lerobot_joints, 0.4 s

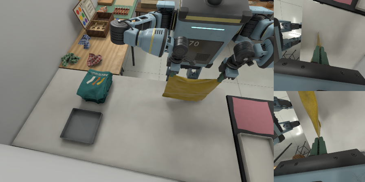R joints 114 42 -97 132 -80 85 0, 304 -147 1095, 1 0 -100, 100 -1 1, 3. L joints 115 39 -97 131 102 -84 1, 299 128 1097, 0 -1 -100, 100 0 0, 3. Torso joints 513. Base. Camera 837 -239 1741, -50 -13 -86, -19 98 -3
{"right_j1.pos": 114.5, "right_j2.pos": 42.0, "right_j3.pos": -96.9, "right_j4.pos": 132.2, "right_j5.pos": -79.5, "right_j6.pos": 85.2, "right_j7.pos": -0.2, "right_grip.pos": 3, "left_j1.pos": 115.1, "left_j2.pos": 38.7, "left_j3.pos": -97.0, "left_j4.pos": 131.4, "left_j5.pos": 101.9, "left_j6.pos": -83.6, "left_j7.pos": 1.5, "left_grip.pos": 3, "t1.pos": 512.7, "forward.pos": 0.0, "left.pos": 0.0, "turn_left.pos": 0.0}

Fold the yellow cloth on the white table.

{"right_j1.pos": 117.4, "right_j2.pos": 42.3, "right_j3.pos": -94.7, "right_j4.pos": 134.1, "right_j5.pos": -75.2, "right_j6.pos": 86.4, "right_j7.pos": 1.0, "right_grip.pos": 5, "left_j1.pos": 117.6, "left_j2.pos": 38.8, "left_j3.pos": -94.5, "left_j4.pos": 133.6, "left_j5.pos": 105.8, "left_j6.pos": -84.9, "left_j7.pos": 3.8, "left_grip.pos": 5, "t1.pos": 511.8, "forward.pos": -0.1, "left.pos": 0.1, "turn_left.pos": 0.0}
